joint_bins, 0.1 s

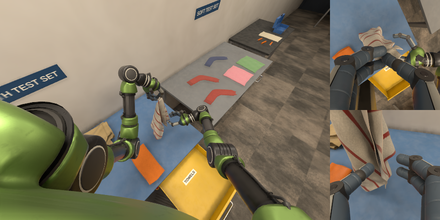R joints -17 35 37 64 -104 -9, 557 152 1045, 5 90 -43, 100 -5 0, 34, tips 0 -25 145, 12 26 147, -12 25 147. L joints 15 17 124 53 -109 131, 538 237 1264, 21 -12 -97, 41 -89 20, 0, tips 0 4 142, 12 -6 144, -12 -5 144. Torso joints 828. Base. Head 20 55. Camera 103 26 1823, 54 20 -82, 34 -94 0

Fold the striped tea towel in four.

127 130 124 128 130 126 61 128 128 128 128 128 128 128 128 128 128 128 128 128 128 128 0 128 128 128 128 128 128 128 128 128 128 128 128 128 128 128
